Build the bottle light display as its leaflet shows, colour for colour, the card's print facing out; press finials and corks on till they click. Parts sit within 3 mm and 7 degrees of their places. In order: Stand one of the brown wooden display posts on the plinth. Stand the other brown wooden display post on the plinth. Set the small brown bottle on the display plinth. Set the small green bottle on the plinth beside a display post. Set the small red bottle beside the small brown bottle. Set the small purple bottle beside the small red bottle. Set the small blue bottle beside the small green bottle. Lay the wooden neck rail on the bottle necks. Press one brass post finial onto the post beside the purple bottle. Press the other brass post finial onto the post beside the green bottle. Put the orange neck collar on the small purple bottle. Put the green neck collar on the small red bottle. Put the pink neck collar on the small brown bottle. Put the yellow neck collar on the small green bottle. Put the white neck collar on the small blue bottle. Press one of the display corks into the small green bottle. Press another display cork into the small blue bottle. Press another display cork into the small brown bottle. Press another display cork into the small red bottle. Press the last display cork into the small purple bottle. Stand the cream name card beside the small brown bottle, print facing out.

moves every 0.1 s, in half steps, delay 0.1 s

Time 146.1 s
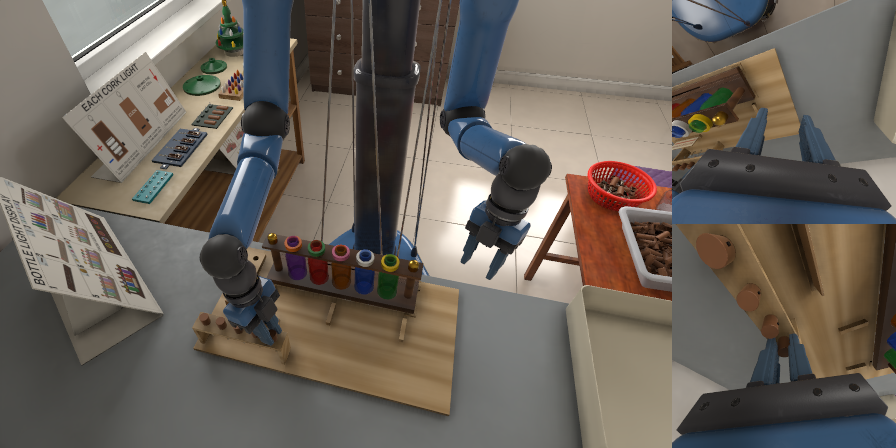C547 R464692351522597487550500586018e462623436 L569668374486598485572500431046e572637458

R500484500
R500462500
R500438500
R500424500
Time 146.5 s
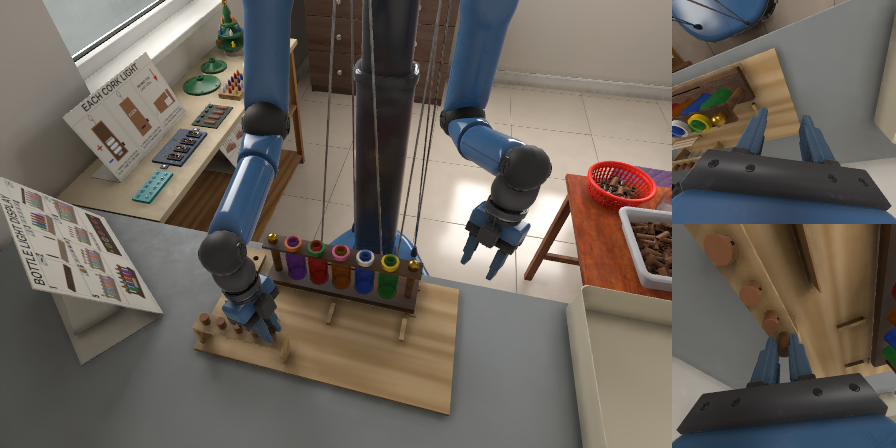C547 R464687350522597487550500586018e462624437 L569669374486598485572500431046e572637458

R505424504
R511430508
R527434517
R543434527
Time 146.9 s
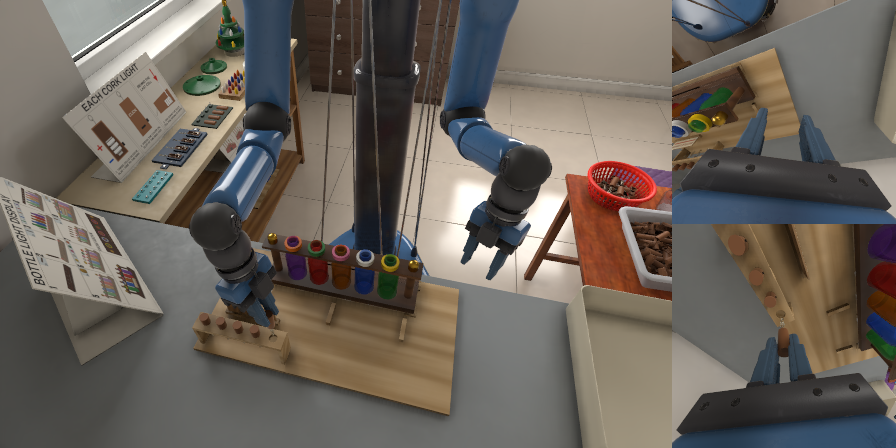C547 R466670352522597486550501586018e463624439 L569668374486598485572500431046e572637458

R566446540
R584462549
R593476553
R597486556
